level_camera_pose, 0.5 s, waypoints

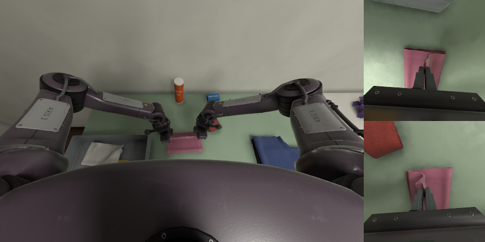R 107 748 288, -7 100 1, 7 1 -100, 6. L -86 727 261, 7 100 2, -7 -2 100, 3. Base. Head 0 62. Camera 842, 0 88 47, 100 0 0
R527687322493600501507501400006 L479682315507600502493498600003 B500500500 E500500

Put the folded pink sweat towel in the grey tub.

R527688321493600500507501400004 L479683314507600501493499600000
